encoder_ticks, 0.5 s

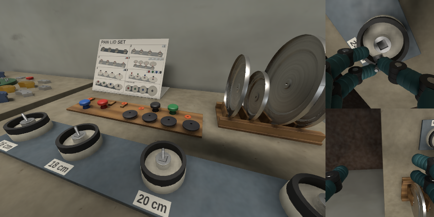R joints 99 115 -61 116 119 -105 -61, 307 -422 339, 0 1 -100, -1 100 1, 80, tips 0 -49 145, 12 48 147, -12 48 147. L joints 103 4 -76 77 -89 88 61, 337 -176 97, -8 2 -100, 84 -53 -8, 4, tips 0 6 141, 12 -21 147, -12 -10 144. Torso joints 467. Base. Head 18 29. Camera 194 28 234, 83 27 -48, 31 -95 0
3178,3352,1348,3363,3397,850,1357,80,0,-49,145,12,48,147,-12,48,147,3215,2095,1181,2924,1039,3044,2744,4,0,6,141,12,-21,147,-12,-10,144,467,0,0,2048,2254,2377

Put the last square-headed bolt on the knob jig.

3178,3352,1349,3363,3397,849,1357,80,0,-49,145,12,48,147,-12,48,147,3195,2101,1177,2911,1042,3034,2758,1,0,4,141,12,-21,147,-12,-8,144,467,0,0,2048,2252,2376
